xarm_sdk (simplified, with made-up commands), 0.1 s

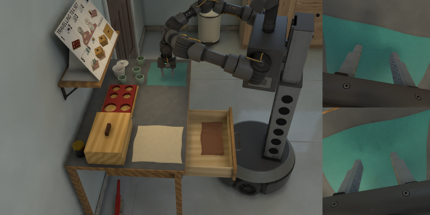R 628 -79 815, 0 0 -100, -98 -18 0, 50. L 598 76 815, -1 0 -100, 98 18 -1, 50. Base. Camera 43 1637 2083, 27 -68 -68, -95 -31 -6
right.set_servo_cartesian([627.7, -79.4, 815.4, 179.8, -0.1, -79.5])
right.set_gripper_position(389)
left.set_servo_cartesian([597.8, 76.2, 814.8, -179.6, -0.2, 100.4])
left.set_gripper_position(390)
base.move(0.0, 0.0, 0.0)

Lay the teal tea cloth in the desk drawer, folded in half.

right.set_servo_cartesian([642.6, -82.4, 795.2, 179.8, -0.1, -77.0])
left.set_servo_cartesian([606.5, 73.0, 795.5, -180.1, 0.0, 102.6])
